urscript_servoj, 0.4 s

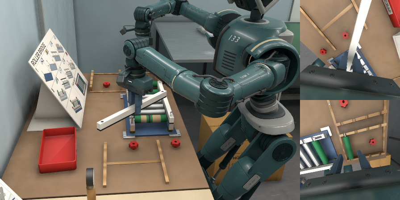R joints 110 58 -103 113 -78 90 -126, 413 -251 132, 0 0 -100, -1 -100 0, 44. L joints 89 41 -79 97 -89 100 -81, 479 183 127, 0 -1 -100, 68 -74 1, 15. Torso joints 353. Base. Camera 557 1135 647, -12 -88 -45, -99 12 3
servoj([1.9246, 1.0141, -1.7961, 1.9744, -1.3687, 1.5722, -2.1909]) # right
rq_move(152) # right
servoj([1.5602, 0.7165, -1.3784, 1.6933, -1.5544, 1.7497, -1.4197]) # left
rq_move(220) # left
set_torso([0.353])
set_base([0.000, 0.000, 0.0000])

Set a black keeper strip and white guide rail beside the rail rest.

servoj([1.5456, 0.8746, -1.3629, 1.7064, -1.5637, 1.7575, -1.8710]) # left
rq_move(255) # left
